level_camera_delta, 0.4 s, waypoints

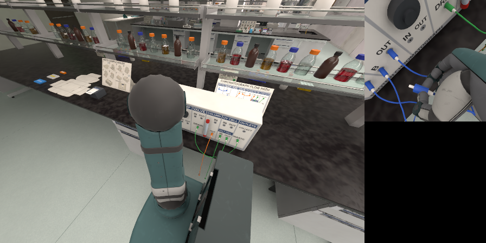R -94 588 548, -60 58 56, 73 68 8, 0, tips 17 35 106, 18 56 108, 7 44 63. Base. Head -66 46. Camera 1559, 0 72 70, 100 0 0

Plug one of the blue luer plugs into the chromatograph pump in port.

R552545526491547518500t503518489i504483488m500500500 E501500
